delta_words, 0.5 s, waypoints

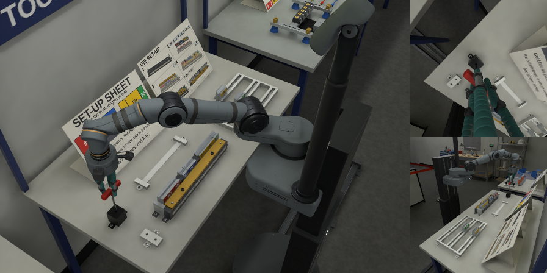R -331 1259 912, -1 100 0, -85 0 53, 27. Base. Camera 2295, 0 73 68, 100 0 0

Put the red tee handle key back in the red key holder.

R left 1 down 8 tipaway 0 close 10
